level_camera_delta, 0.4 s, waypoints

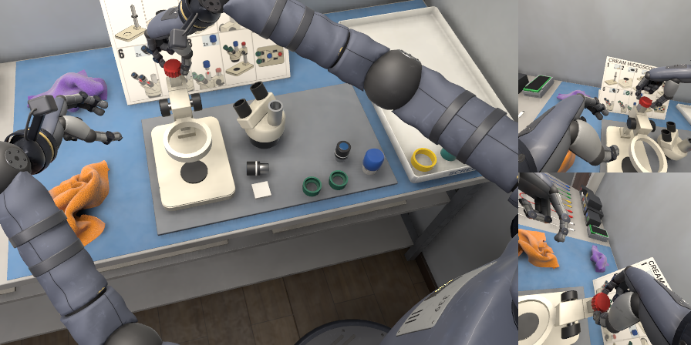R -154 630 618, 0 100 0, -92 0 40, 19, tips 14 23 125, 15 69 125, 7 45 69, -10 42 62, -22 41 55. L -254 624 477, 63 67 39, 53 0 -85, 56, tips 15 -12 124, 24 -82 125, 7 -82 125, -10 -40 66, -21 -39 59. Base. Camera 1671, 2 86 52, 100 -2 0

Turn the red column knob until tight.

R500499499500500500502t488500499i512501500m500500499r500500499l500500500 L500500500500500500501t500500500i500500500m500500500r500500500l500500500 B500500500
